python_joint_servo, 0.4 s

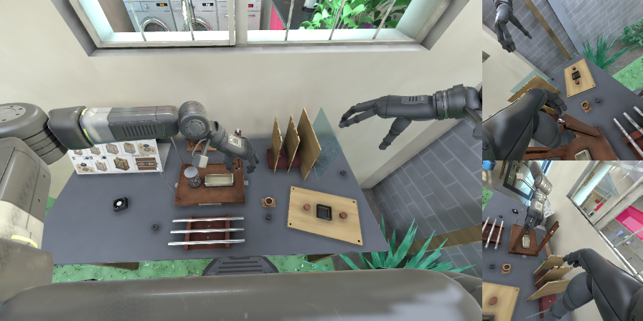R joints 108 91 -102 110 123 -57 -44, 386 -346 374, 12 17 -98, 56 80 21, 96, tips 15 -12 123, 21 106 124, 4 106 125, -13 107 122, -28 104 102. L joints 86 33 -97 110 93 -45 -17, 368 -12 248, 1 -1 -100, -1 100 -1, 40, tips 14 -20 125, 23 -74 125, 6 -74 125, -10 -40 66, -22 -39 60. Torso joints 369. Base. Head -2 54. Camera 66 -5 712, 59 -2 -81, -3 -100 0
right.servo_j([1.890, 1.590, -1.774, 1.927, 2.153, -1.000, -0.762])
right.gripper.move(0.096)
right.move_thumb(0.015, -0.012, 0.123)
right.move_index(0.021, 0.106, 0.124)
right.move_middle(0.004, 0.106, 0.125)
right.move_ring(-0.013, 0.107, 0.122)
right.move_little(-0.028, 0.104, 0.102)
left.servo_j([1.493, 0.576, -1.696, 1.913, 1.627, -0.792, -0.300])
left.gripper.move(0.040)
left.move_thumb(0.014, -0.020, 0.125)
left.move_index(0.023, -0.074, 0.125)
left.move_middle(0.006, -0.074, 0.125)
left.move_ring(-0.010, -0.040, 0.066)
left.move_little(-0.022, -0.039, 0.060)
torso.move(0.369)
base.move(0.000, 0.000, 0.000)
head.move(-0.034, 0.941)

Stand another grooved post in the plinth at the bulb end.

right.servo_j([1.890, 1.589, -1.773, 1.927, 2.152, -1.000, -0.761])
left.servo_j([1.547, 0.637, -1.661, 1.910, 1.625, -0.825, -0.191])
left.move_thumb(0.015, -0.019, 0.124)
left.move_little(-0.021, -0.039, 0.060)
head.move(-0.035, 0.941)
